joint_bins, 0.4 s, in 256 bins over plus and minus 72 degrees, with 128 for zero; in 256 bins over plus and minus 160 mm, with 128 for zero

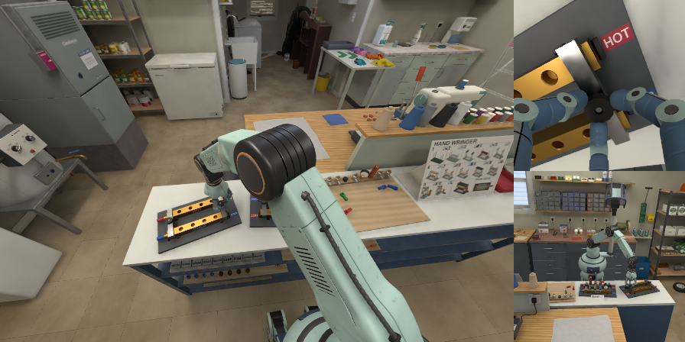R joints -33 44 82 -5 48 167, 478 318 69, 0 0 -100, -65 -76 0, 25, tips 0 -21 146, 17 10 146, -18 10 146. Torso joints 285. Base. Head -6 47. Camera 51 202 715, 68 -7 -73, -11 -99 0

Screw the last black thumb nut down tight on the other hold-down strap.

128 128 128 128 128 128 62 128 124 129 131 130 129 125 130 129 128 128 128 128 128 128
